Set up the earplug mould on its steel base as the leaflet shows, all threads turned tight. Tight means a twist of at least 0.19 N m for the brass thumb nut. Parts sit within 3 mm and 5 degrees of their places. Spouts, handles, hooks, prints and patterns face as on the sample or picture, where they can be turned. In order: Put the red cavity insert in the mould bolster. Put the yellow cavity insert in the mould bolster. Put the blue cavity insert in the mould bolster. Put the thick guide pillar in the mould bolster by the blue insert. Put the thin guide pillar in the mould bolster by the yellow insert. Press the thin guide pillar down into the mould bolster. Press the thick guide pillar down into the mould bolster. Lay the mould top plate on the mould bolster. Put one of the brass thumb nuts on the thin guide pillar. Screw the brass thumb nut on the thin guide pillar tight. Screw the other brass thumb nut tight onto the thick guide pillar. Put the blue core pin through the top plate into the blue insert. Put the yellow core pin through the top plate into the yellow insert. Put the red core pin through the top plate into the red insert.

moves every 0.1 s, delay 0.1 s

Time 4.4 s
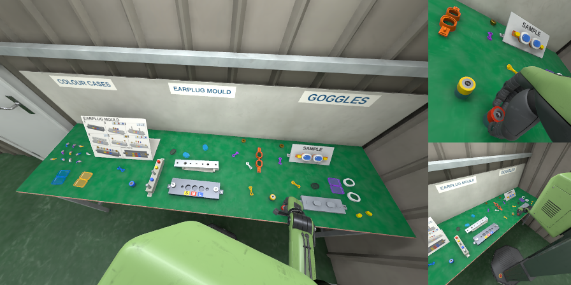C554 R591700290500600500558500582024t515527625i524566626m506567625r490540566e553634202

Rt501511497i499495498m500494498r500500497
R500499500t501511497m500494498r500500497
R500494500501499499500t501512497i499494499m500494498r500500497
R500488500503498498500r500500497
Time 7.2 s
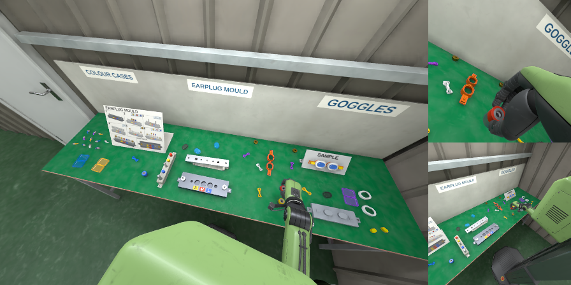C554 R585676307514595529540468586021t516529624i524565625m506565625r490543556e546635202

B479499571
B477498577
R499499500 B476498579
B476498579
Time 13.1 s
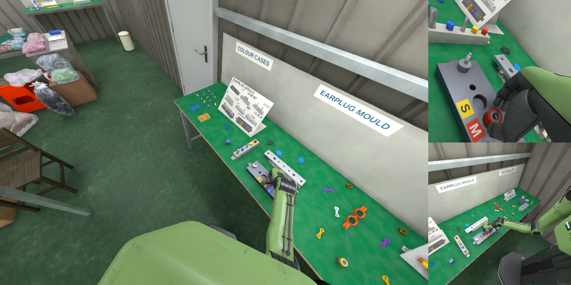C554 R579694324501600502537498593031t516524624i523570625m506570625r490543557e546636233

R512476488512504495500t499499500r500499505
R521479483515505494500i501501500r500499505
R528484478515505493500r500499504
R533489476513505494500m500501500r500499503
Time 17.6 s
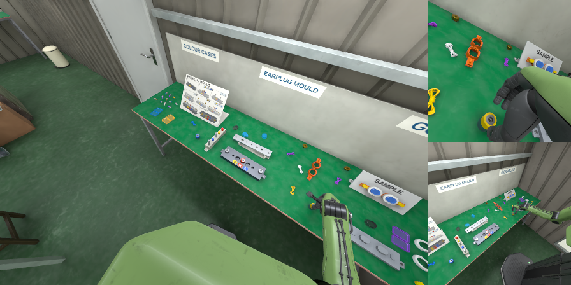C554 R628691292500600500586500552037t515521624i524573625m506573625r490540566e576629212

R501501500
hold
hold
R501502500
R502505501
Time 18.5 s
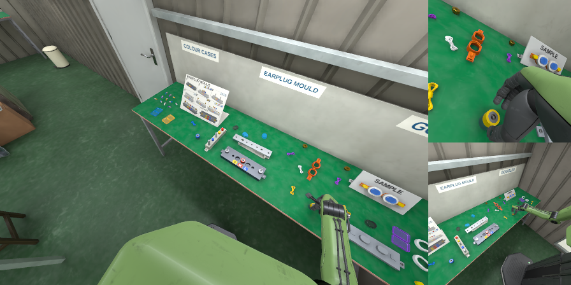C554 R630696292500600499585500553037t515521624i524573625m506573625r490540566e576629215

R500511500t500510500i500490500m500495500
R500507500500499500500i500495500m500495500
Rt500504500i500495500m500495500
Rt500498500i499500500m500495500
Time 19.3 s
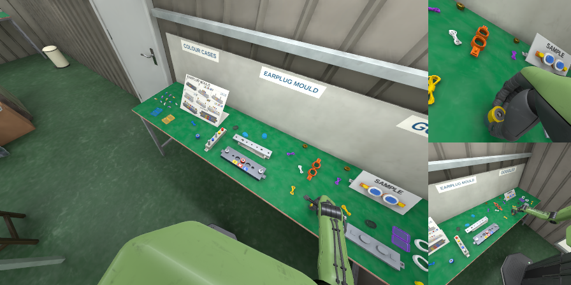C554 R630701293500600499584500555022t515528624i524565625m506566625r490541565e576630217

R499488500502498498500i499494499m500495498r500500497
R499482500503495495500i499493498m500494498r500500497
R498477500505492493500
R497474500507489491500t501514496i499492498m500493498r500500497
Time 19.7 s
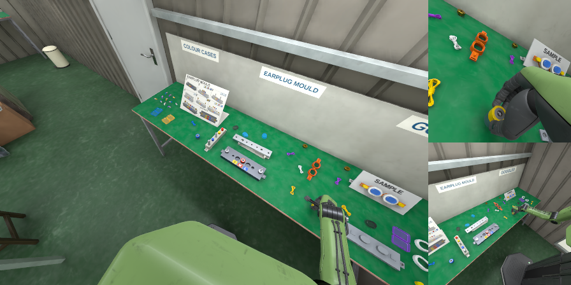C554 R630697292503600502581496558021t515530624i524565626m506567625r490541561e576629213

R497473501508488490500t501516495i499491497m500492497
R495473502509487491500t502517495r500501497
R493474504509487491500
R490476506509488492500m500492497r500501498
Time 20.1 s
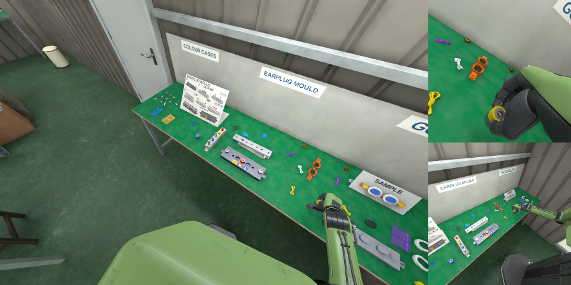C554 R630685293515598515568478570020t514530624i524564625m506566625r490541558e577627202

R488479509508490494500r500501499
R489486510504494497500
R490493510
R494498507500499500500
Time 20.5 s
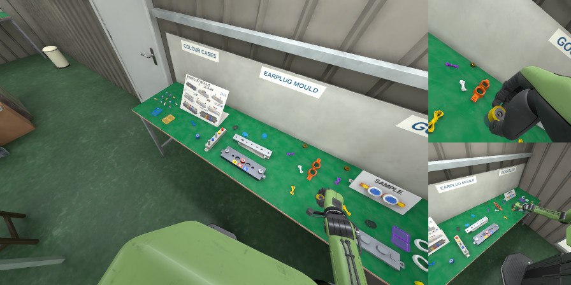C554 R625676297521594528555465576020t515530624i524564625m506566625r490542556e578626197

hold
hold
hold
B500500503
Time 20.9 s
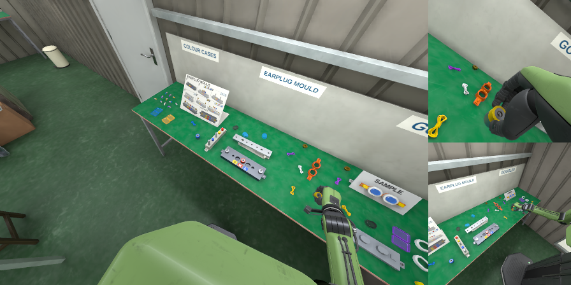C554 R624676299521594528555465576020t515530624i524564625m506566625r490542556e576626198

B500500511
B500500524
R499499501 B500500538
B500500549
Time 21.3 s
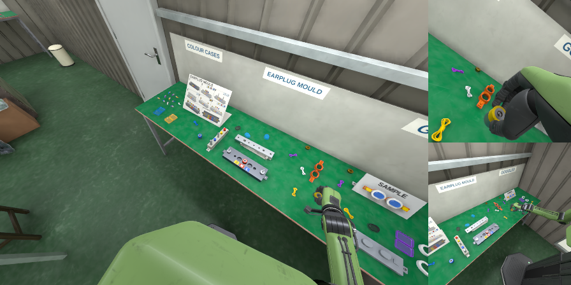C554 R624676299521594528555465576020t515530624i524564625m506566625r490542556e576626198

R499499502 B500500558
B500500565
B500500571
R499500500 B500500575
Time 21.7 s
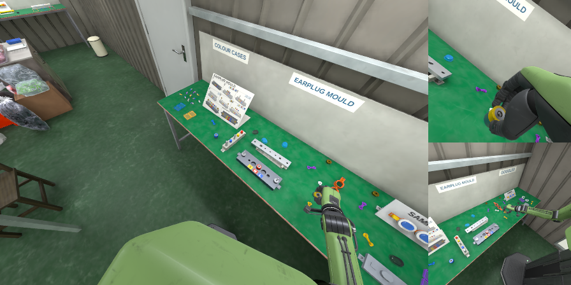C554 R624676299521594528555465576020t515530624i524564625m506566625r490542556e576627199

B500500577
B500500576
B501500574
B501500569
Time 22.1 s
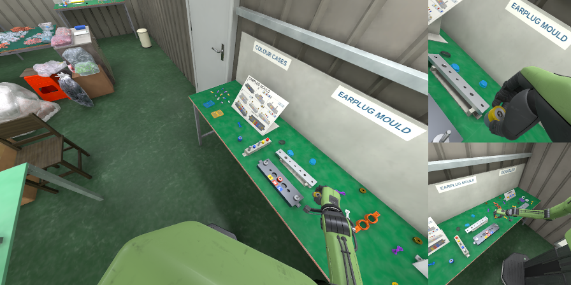C554 R624676299521594528555465576020t515530624i524564625m506566625r490542556e576627199

B500500562
B500500552
B500500542
R500499498 B500500531
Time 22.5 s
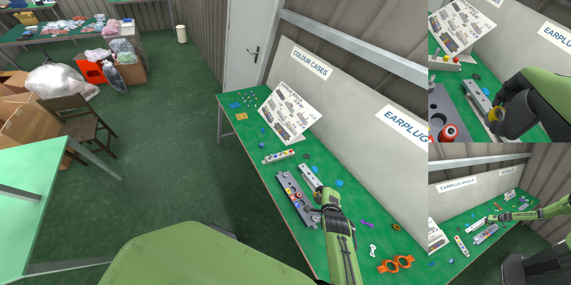C554 R624676299521594528555465576020t515530624i524564625m506566625r490542556e576627198

B500500518
R500499499
R501499499
hold
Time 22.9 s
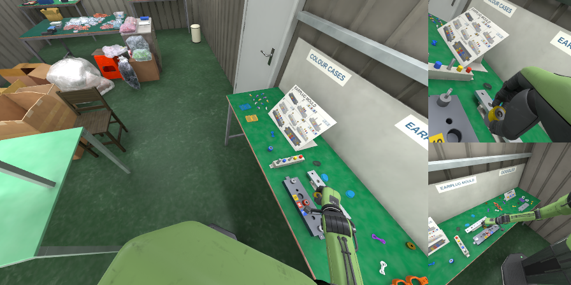C554 R624676299521594528555465576020t515530624i524564625m506566625r490542556e576626198

hold
R499499500
Rt503517495r500501499
hold
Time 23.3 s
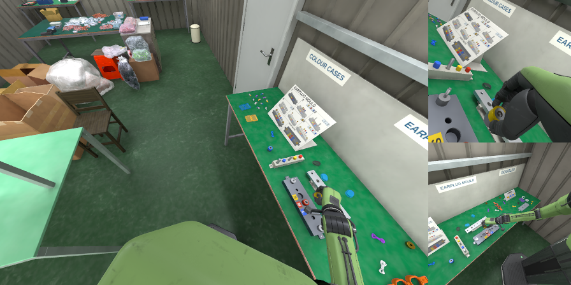C554 R624676299521594528555465576020t515530624i524564625m506566625r490542556e576626198

hold
R498501502499501501500
R496504504497503502500
R494507508494506505500
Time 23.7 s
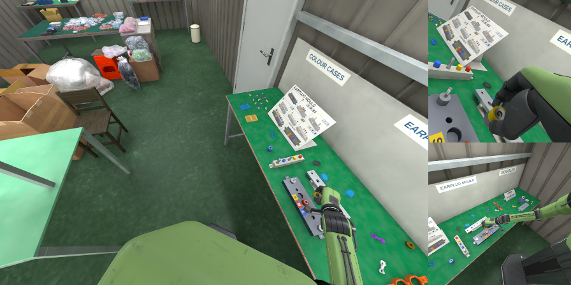C554 R623677299520594526556467576020t515530624i524564625m506566625r490543555e576627199

R493511511491507507500
R491515513490508509500
R491518513489509510500
R493518510490508510500
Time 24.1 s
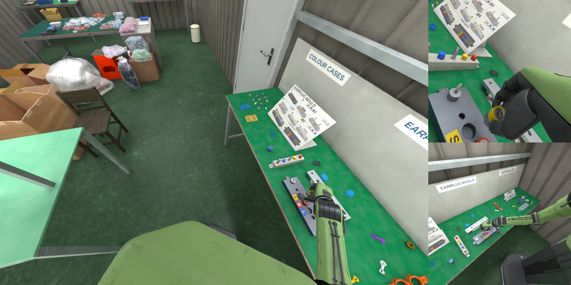C554 R620682303511599512567484572020t515530624i524564625m506566625r490543555e572631209

R495518507491507509500
R497516504494505506500
R499513502497502503500
R500507500
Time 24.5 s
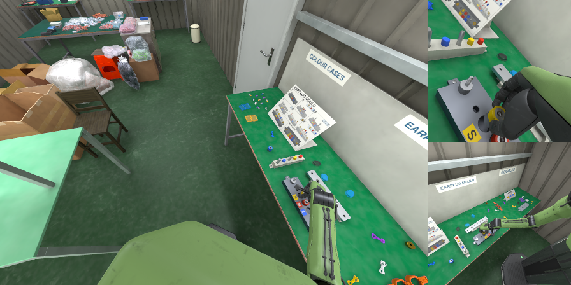C554 R618690305500600500574500567020t515530624i524564625m506566625r490543555e570632221

R500501500
hold
hold
R500500500
R500501500
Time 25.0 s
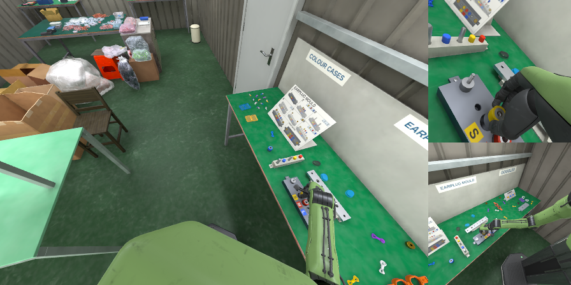C554 R618691306500600500574500567020t515530624i524564625m506566625r490543555e570632222

R499503500
R499504500500500501500
R499504500
R500504500
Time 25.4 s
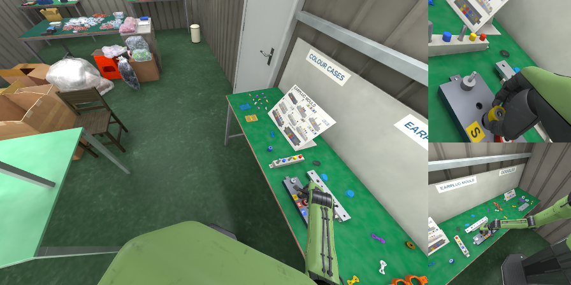C554 R618693306499600500574501567020t515530624i524564625m506566625r490543555e570632222

R500505499
R500505500
R499505500500499500500
R499504500
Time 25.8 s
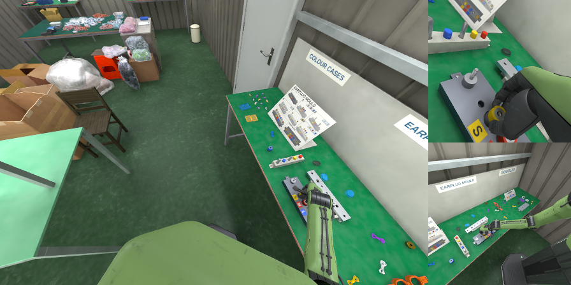C554 R618695306499600500574501567020t515530624i524564625m506566625r490543555e569632223

R500504500
R500505500
R500504500
R500503500500499500500
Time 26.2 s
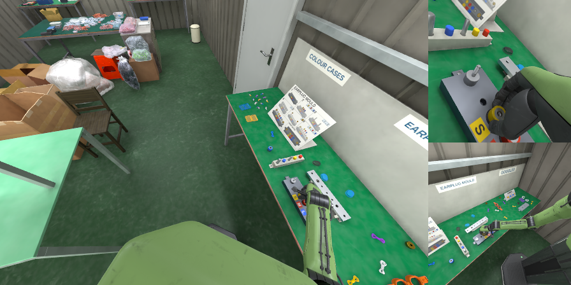C554 R618698305499600500574501568020t515530624i524564625m506566625r490543555e569632224

hold
hold
Rt501513496i499494499m500494498
Rt500504499i500498500m500498500
R499500500t500499500i500501500m500501500
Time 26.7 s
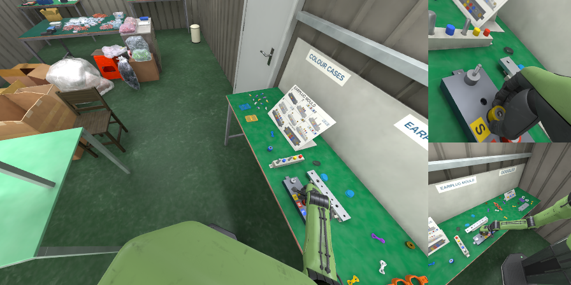C554 R618698306500600500573501568021t515529624i525564625m506566625r490543555e569632224

R499499500t500498500i500502500m500502500
R500495500500501500500t500497500i500503500m500503500
R500490500501501499500t501496500i500504500m500504500
R499484499503498497500t500496500i500504500r500498504
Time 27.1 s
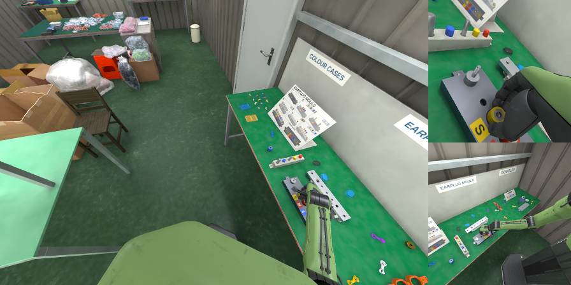C554 R617696306499600500574500568027t515526624i525567625m506569625r490543555e569632223

R499479498504496495500i499503500r500497506
R499475498506494493500r500497507
R498474498508493492500t500499500r500499506
R496476497508493493500r500500504
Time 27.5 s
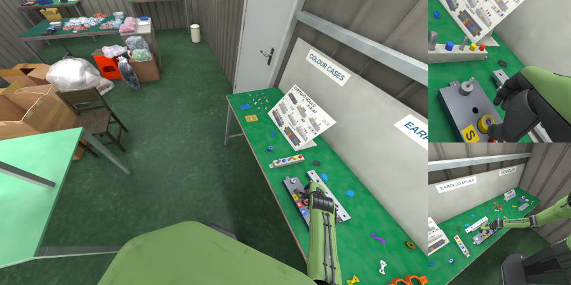C554 R617687305507599508568489572033t515523624i524571625m506571625r490540562e569632217

R496480497507494494500r500500503
R496487497505495496500
R497494497503497497500r500500501
R498498498502498499500
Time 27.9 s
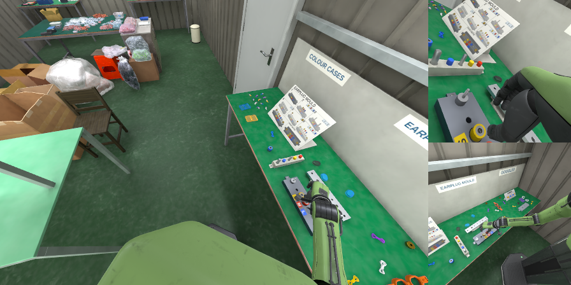C554 R616679304514597518561477576034t515523624i524571625m506571625r490540566e570631208

hold
hold
B501500501
B508500508
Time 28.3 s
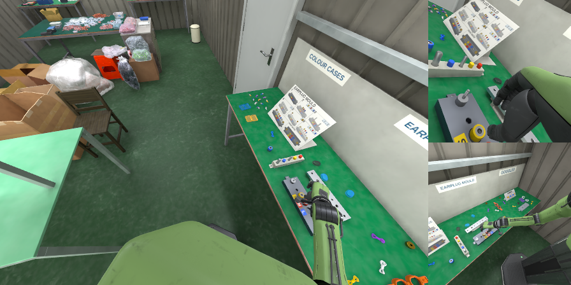C554 R616679304515597519560476576034t515523624i524571625m506571625r490540566e570631207

B521500520
R500502503 B536501535
R501503506 B547502547
B555503555
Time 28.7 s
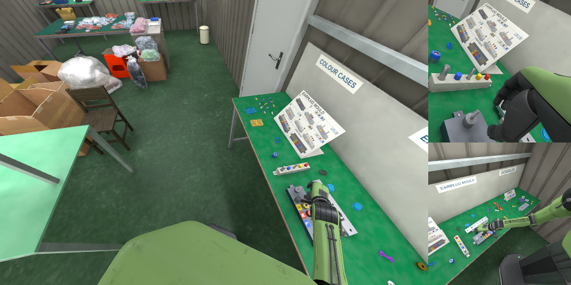C554 R616679305515597520560475576034t515523624i524571625m506571625r490540566e569631205

R500501503 B560503557
R498499501 B559503556
B554503551
R499499499 B544502543
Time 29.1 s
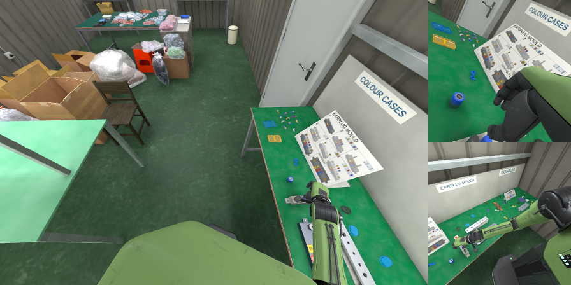C554 R615679304514597519560476576034t515523624i524571625m506571625r490540566e568631202

B532501530
B517501516
R499498494
hold
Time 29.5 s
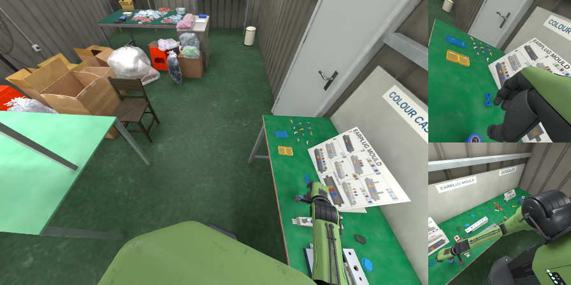C554 R615680303514597518560477576034t515523624i524571625m506571625r490540566e569631205

R500498497
R500499501500500500500
hold
R500501502
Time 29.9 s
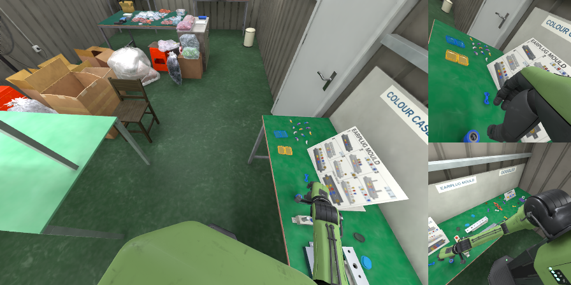C554 R616679304515597519560476576034t515523624i524571625m506571625r490540566e570631207

hold
hold
hold
hold
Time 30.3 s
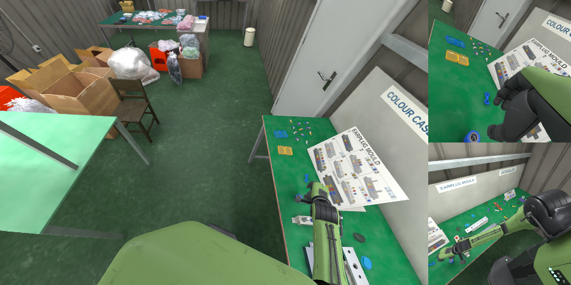C554 R616679304515597519560476576034t515523624i524571625m506571625r490540566e570631207

R499503501498501501500t500498500i500502500m500502500
R499506500497502503500
R498511499494505505500m500501500
R498515500492507507500
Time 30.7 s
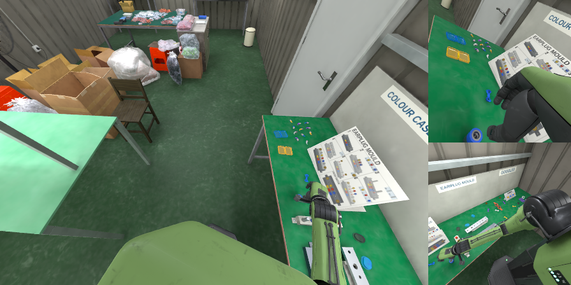C554 R615681304512598515563480575037t515521624i524572625m506573625r490540566e569632208

R499518501491508508500
R500520501491508508500
R501518501494505506500
R500514500497502503500
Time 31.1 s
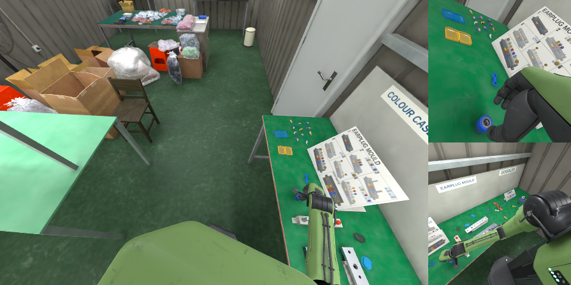C554 R615689303502600502572497569037t515521624i524573626m506573625r490540566e568633216

R500508499498501501500
hold
R500500500500500500500
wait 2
R501502501
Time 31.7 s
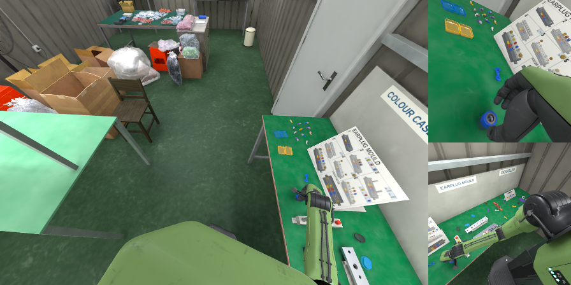C554 R615692303500600500573500569037t515521624i524573626m506573625r490540566e568633219

R501504501
R502508502
R502512503501499500500
R502515502
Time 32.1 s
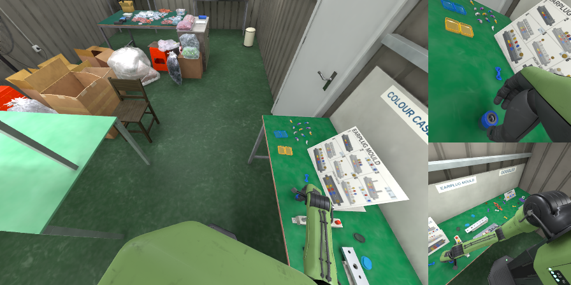C554 R615695304500600500573500569037t515521624i524573626m506573625r490540566e568633221

R501514500500498500500t500505500i500495500m500496500
R500510500m500490500
R500506500t500505500i500495500m500495500
R500503500t500504500i500494500m500495500
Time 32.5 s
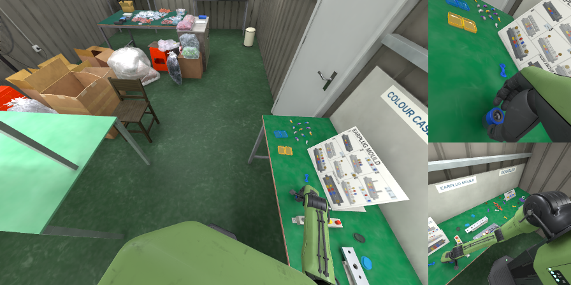C554 R616700304500600500571500570030t515524624i524569626m506569626r490540566e568633222

Rt500504500i500495500m500497500
Rt500500499i500499500m500499500
Rt501507498i499497499m500497498r500500499
R500499500t501514496i499494498m500494497r500500497
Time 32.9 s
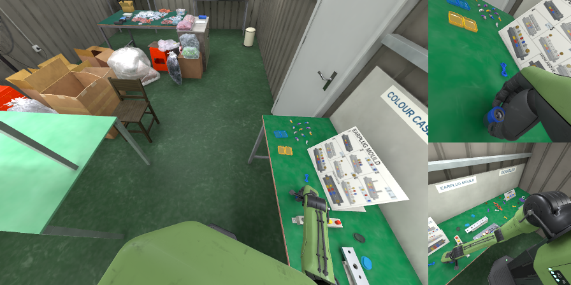C554 R616701304500600500571500570024t515526624i524565626m506565626r490540566e568633222

R500495500501499499500t502518495i499492497m500492496
R500489500502499498500m500492497r500500497
R499482499504497496500t501517495i499492497m500491497r500500497
R498476497506495494500i499492498
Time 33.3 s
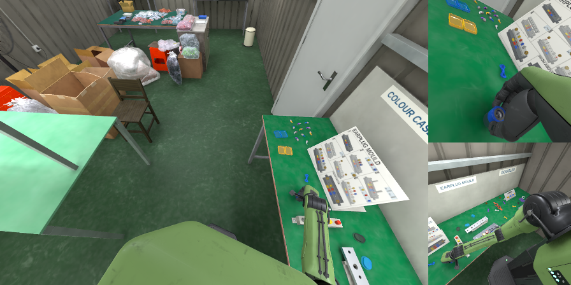C554 R616699304501600502571498571021t515528624i524564625m506564625r490540563e568633221

R498472495509493492500r500500497
R498470494511492491500
R498471491511491491500r500501497
R498472487511491491500
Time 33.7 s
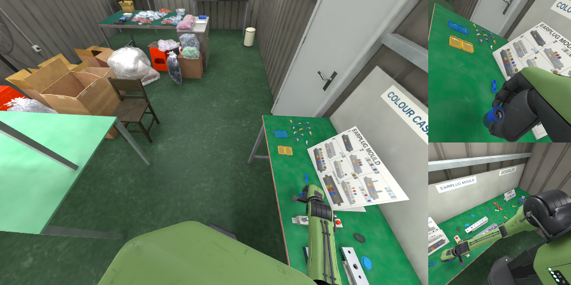C554 R616686303513598517561479576021t515528624i524564625m507564625r490540559e569631206

R497475481508493494500
R497479477505495497500r500501499
R498487480502496499500
R498495486
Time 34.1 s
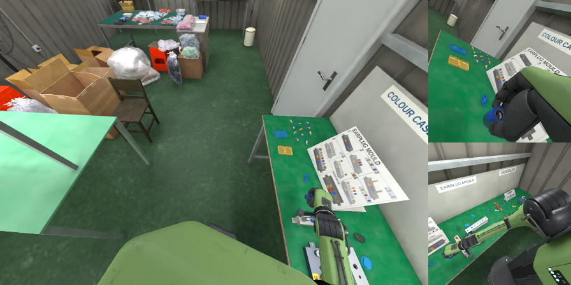C554 R615676296518594528552467579021t515528624i524564625m507564625r490541557e572627194

R499499493500499500500t502517495r500501499
hold
hold
hold
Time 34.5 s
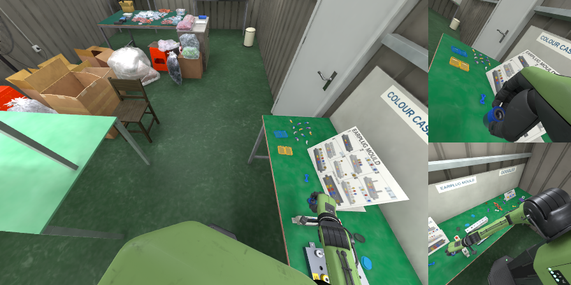C554 R614675292518594529550466580021t515528624i524564625m507564625r490543556e574624189

B498500496
B493500485
B486500470
R499498497 B479501457
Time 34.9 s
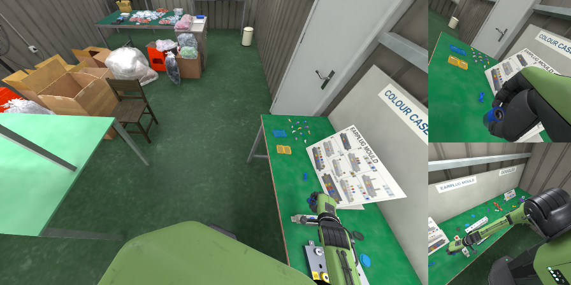C554 R614675292518594528550466580021t515528624i524564625m507564625r490543556e574624188

R499498496 B473501448
B469501443
R500499499 B468501438
R500499500 B470501437
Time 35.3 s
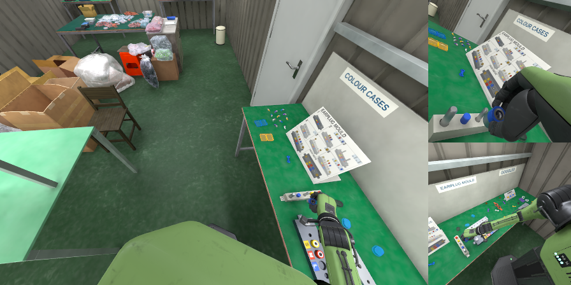C554 R614675292518594529550466580021t515528624i524564625m507564625r490543556e574624189

B472501441
B476501450
B482500462
R499500502 B489500477
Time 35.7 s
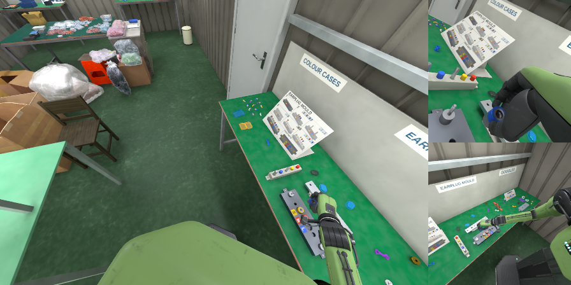C554 R615675292518594529550466580021t515528624i524564625m507564625r490543556e574624189

B496500489
R500500504
R500500503
hold
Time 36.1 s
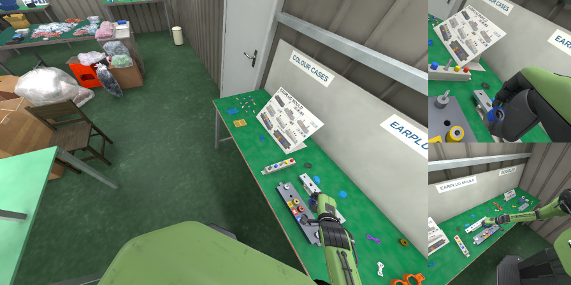C554 R615675292518594529550466580021t515528624i524564625m507564625r490543556e574624189

hold
hold
hold
hold
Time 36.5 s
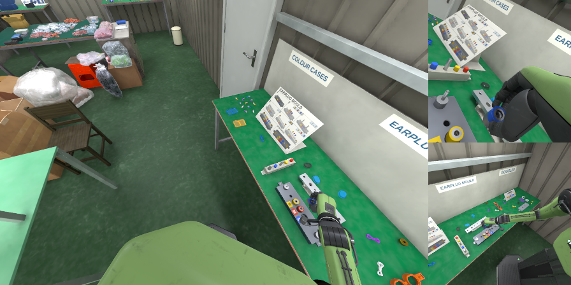C554 R614675292518594529550466580021t515528624i524564625m507564625r490543556e574624189

hold
hold
R499501497499501501500
R499503495497503502500
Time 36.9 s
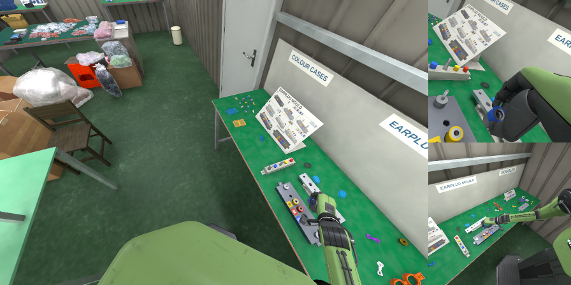C554 R614675292518594529550466580021t515528624i524564625m507564625r490543556e574624189

R500506491495505504500
R500509488493508505500
R500512485491510506500
R499514485491511507500
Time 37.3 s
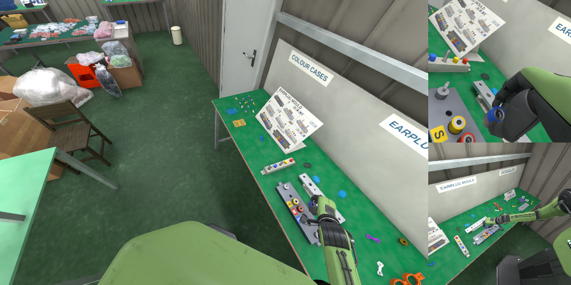C554 R614678288515597521557475578021t515528624i524564625m507564625r490543556e574624189

R499515487492513508500
R500515489492513508500
R500515491493512507500
R500515494494510506500
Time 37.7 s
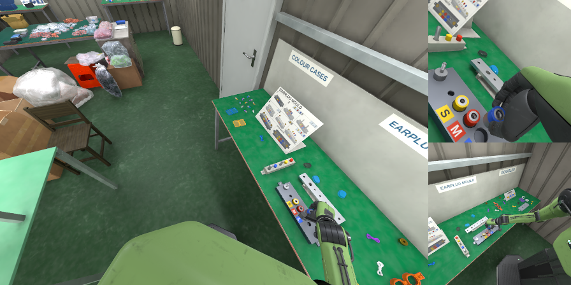C554 R614685281505600505574493567021t515528624i524564625m507564625r490543556e572627193

R500514497497506504500
R500512498498502502500
R500506499
hold
